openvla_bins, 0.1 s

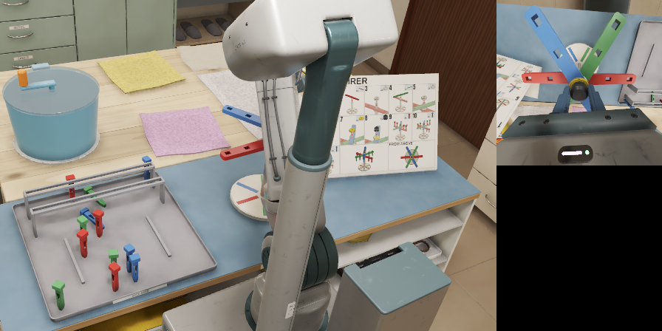R 72 -122 1508, -11 79 60, -80 29 -53, 33. Base. Camera 1901, 10 -79 -60

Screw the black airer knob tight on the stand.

128 128 128 128 128 128 99 128 128 128
